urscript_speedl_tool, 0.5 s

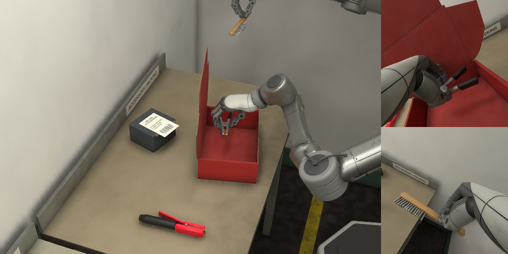R 206 923 1825, -3 98 -21, -94 4 33, 0, tips 17 41 132, 19 56 133, 6 59 133, -11 57 131. L 122 1067 1342, -26 96 9, 96 27 -11, 24, tips 16 -33 134, 26 -75 135, 7 -71 135, -11 -68 132. Base. Camera 1979, 0 63 78, 100 -1 0

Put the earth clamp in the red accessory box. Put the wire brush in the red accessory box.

speedl(in_tool([0.001, 0.000, 0.000, 0.00, 0.00, 0.00]), a=5) # right
rq_move(255) # right
set_thumb([0.000, 0.000, 0.000]) # right
set_index([0.000, 0.000, 0.000]) # right
set_middle([0.000, 0.000, 0.000]) # right
set_ring([0.000, 0.000, 0.000]) # right
speedl(in_tool([-0.006, 0.009, 0.145, 0.00, 0.00, 0.00]), a=5) # left
rq_move(233) # left
set_thumb([0.001, 0.007, 0.005]) # left
set_index([0.000, -0.005, 0.002]) # left
set_middle([0.000, -0.003, 0.002]) # left
set_ring([0.000, 0.000, 0.000]) # left
set_base([0.000, 0.000, 0.000])
